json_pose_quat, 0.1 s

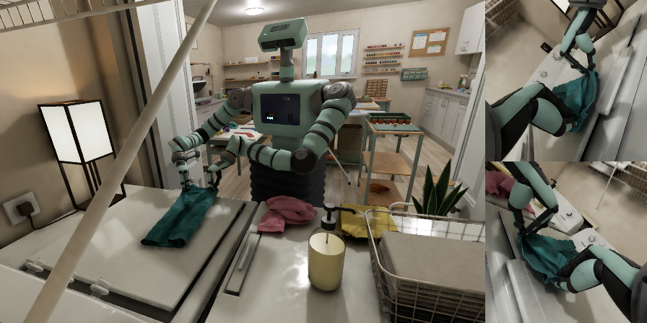R 459 -222 53, 17 27 -95, 67 68 31, 0, tips 13 28 105, 18 41 105, 3 40 106. L 409 -128 54, 30 0 -95, -94 19 -29, 0, tips 12 -27 103, 17 -32 102, 3 -35 104. Base. Camera 1011 471 470, -75 -56 -35, -58 82 -6
{"right": {"position": [0.459, -0.222, 0.053], "rotation": [0.030, 0.370, 0.915, 0.158], "gripper": 0.000, "thumb": [0.013, 0.028, 0.105], "index": [0.018, 0.041, 0.105], "middle": [0.003, 0.040, 0.106]}, "left": {"position": [0.409, -0.128, 0.054], "rotation": [0.118, -0.629, 0.763, -0.094], "gripper": 0.000, "thumb": [0.012, -0.027, 0.103], "index": [0.017, -0.032, 0.102], "middle": [0.003, -0.035, 0.104]}, "base": [0.000, 0.000, 0.000]}

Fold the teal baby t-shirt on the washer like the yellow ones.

{"right": {"position": [0.447, -0.221, 0.055], "rotation": [0.043, 0.371, 0.911, 0.172], "thumb": [0.015, 0.055, 0.094], "index": [0.016, 0.025, 0.097], "middle": [0.004, 0.031, 0.101]}, "left": {"position": [0.397, -0.128, 0.057], "rotation": [0.136, -0.622, 0.764, -0.099], "thumb": [0.015, -0.044, 0.097], "index": [0.015, -0.024, 0.097], "middle": [0.004, -0.030, 0.101]}}
